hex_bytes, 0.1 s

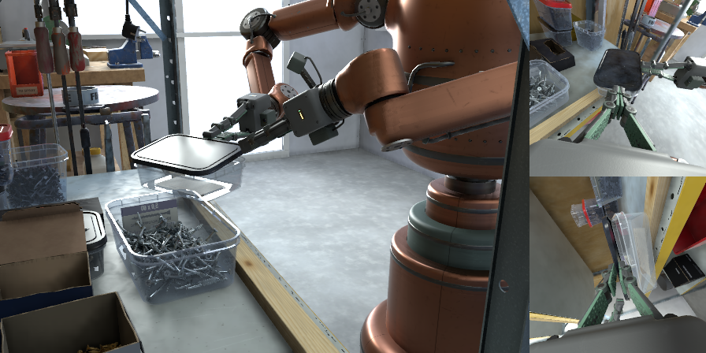R -111 236 1038, -57 15 -81, 8 99 12, 8. L -28 211 877, -72 47 51, 58 0 82, 0. Camera 344, 0 30 95, 100 1 0

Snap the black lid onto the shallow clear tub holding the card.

7FD8137F18178007FDFFA8467F887B7FD7E17FCFFF
